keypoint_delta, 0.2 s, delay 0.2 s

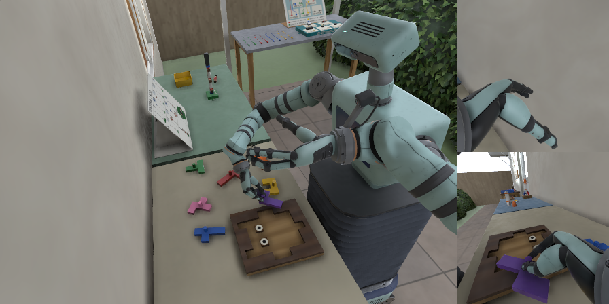R 49 763 650, 69 67 -28, -41 4 -91, 2, tips 14 30 105, 13 51 106, 6 38 53. L 41 299 396, -79 -8 60, 61 -16 78, 81, tips 13 10 103, 18 -89 104, 3 -89 105. Base. Camera 848, -6 64 77, 100 10 0

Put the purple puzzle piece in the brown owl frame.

R514508418503500570521500575t500509497i502490497m500500500 L500500499500500501500500501 B500500500
